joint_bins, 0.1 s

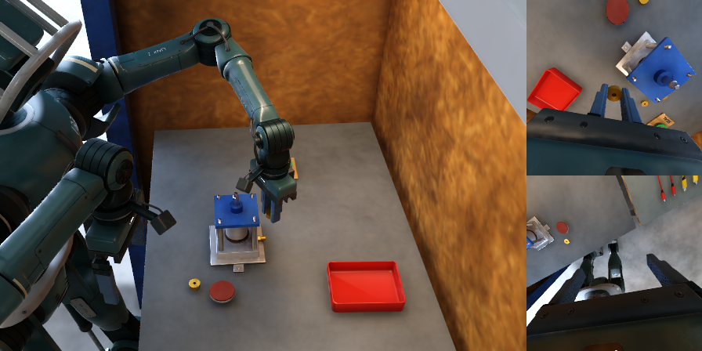R joints 132 53 -96 126 -53 98 -106, 299 -186 366, 0 0 -100, 0 -100 0, 110. L joints 103 38 -109 98 -80 78 99, 476 173 170, -1 0 -100, -68 73 1, 23. Torso joints 451. Base. Camera 610 -768 1105, -12 74 -66, 98 17 2

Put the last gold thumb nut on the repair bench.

128 128 128 128 128 128 128 255 119 123 128 119 123 123 86 0 128 128 128 128
